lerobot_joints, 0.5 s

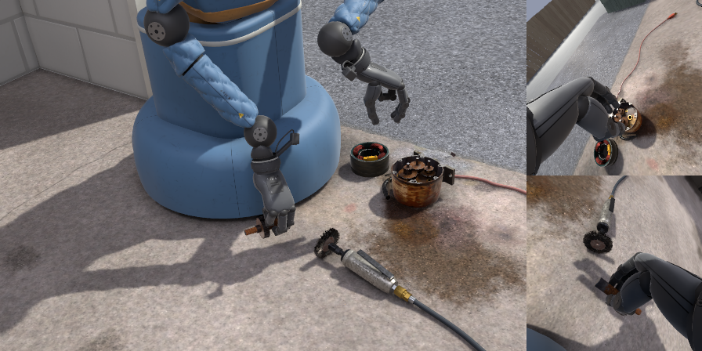R joints 8 5 -15 64 -31 -35 67, 323 -242 76, -30 6 -95, 84 -46 -29, 13, tips 16 31 123, 25 61 124, 6 60 124, -14 43 57. L joints 53 -2 -87 74 -4 -103 129, 471 -7 273, 0 0 -100, -67 -74 0, 30, tips 17 -24 124, 26 -70 124, 6 -70 124, -13 -40 67. Torso joints 7. Camera 1089 -1132 971, -56 63 -55, 79 61 -10
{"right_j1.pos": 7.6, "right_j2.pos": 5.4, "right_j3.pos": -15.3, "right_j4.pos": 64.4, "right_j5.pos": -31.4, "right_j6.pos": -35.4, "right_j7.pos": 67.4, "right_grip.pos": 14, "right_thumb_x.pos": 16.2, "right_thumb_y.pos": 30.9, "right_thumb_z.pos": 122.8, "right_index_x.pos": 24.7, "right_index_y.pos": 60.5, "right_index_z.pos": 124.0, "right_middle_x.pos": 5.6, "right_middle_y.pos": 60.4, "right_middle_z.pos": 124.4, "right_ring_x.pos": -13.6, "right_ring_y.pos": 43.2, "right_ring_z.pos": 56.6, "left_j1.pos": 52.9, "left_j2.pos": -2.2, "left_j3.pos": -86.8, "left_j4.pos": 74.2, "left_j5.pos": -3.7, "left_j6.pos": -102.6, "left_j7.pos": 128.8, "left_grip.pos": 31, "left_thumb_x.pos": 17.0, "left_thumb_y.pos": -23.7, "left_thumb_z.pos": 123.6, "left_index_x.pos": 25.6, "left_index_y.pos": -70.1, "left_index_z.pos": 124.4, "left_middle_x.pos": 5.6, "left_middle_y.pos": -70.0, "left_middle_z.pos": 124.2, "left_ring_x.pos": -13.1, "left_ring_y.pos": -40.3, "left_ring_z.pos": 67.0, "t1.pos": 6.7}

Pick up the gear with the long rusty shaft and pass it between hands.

{"right_j1.pos": 1.2, "right_j2.pos": 15.2, "right_j3.pos": -17.5, "right_j4.pos": 79.2, "right_j5.pos": -14.5, "right_j6.pos": -27.2, "right_j7.pos": 67.2, "right_grip.pos": 0, "right_thumb_x.pos": 21.5, "right_thumb_y.pos": 66.0, "right_thumb_z.pos": 106.4, "right_index_x.pos": 23.3, "right_index_y.pos": 42.2, "right_index_z.pos": 116.5, "right_middle_x.pos": 5.6, "right_middle_y.pos": 42.0, "right_middle_z.pos": 114.1, "right_ring_x.pos": -13.5, "right_ring_y.pos": 43.3, "right_ring_z.pos": 56.6, "left_j1.pos": 52.9, "left_j2.pos": -2.2, "left_j3.pos": -86.8, "left_j4.pos": 74.1, "left_j5.pos": -3.7, "left_j6.pos": -102.6, "left_j7.pos": 128.8, "left_grip.pos": 31, "left_thumb_x.pos": 16.6, "left_thumb_y.pos": -23.6, "left_thumb_z.pos": 123.6, "left_index_x.pos": 25.5, "left_index_y.pos": -70.3, "left_index_z.pos": 124.4, "left_middle_x.pos": 5.6, "left_middle_y.pos": -69.6, "left_middle_z.pos": 123.9, "left_ring_x.pos": -13.1, "left_ring_y.pos": -40.3, "left_ring_z.pos": 67.2, "t1.pos": 6.6}
